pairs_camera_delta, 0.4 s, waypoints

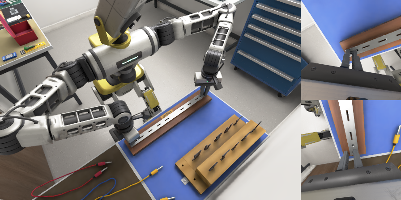R -83 167 710, 7 61 79, 62 59 -51, 16. L 262 -37 837, 8 61 79, -100 5 6, 9. Base. Camera 1439, -7 -60 -79

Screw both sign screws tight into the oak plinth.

R: position x=+1 y=+3 z=+2 rotation rx=+0.5 ry=+0.1 rz=+0.1 grip=-16 | L: position x=+0 y=+2 z=+4 rotation rx=+0.4 ry=-0.6 rz=+0.1 grip=-9 | base forward=+0 left=+0 turn_left=+0.0
